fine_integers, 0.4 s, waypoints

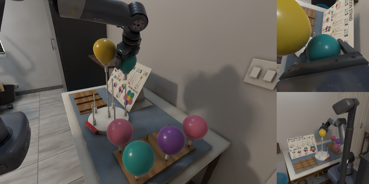R 614 17 1191, 12 60 -79, 86 32 38, 98. Base. Camera 321 -548 1340, 50 74 -45, 84 -54 5
61403,1673,119118,-14520,-23670,-9013,9766,0,0,0

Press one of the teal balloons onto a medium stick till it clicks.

61155,1266,118570,-14507,-23750,-9121,9151,-8,4,0
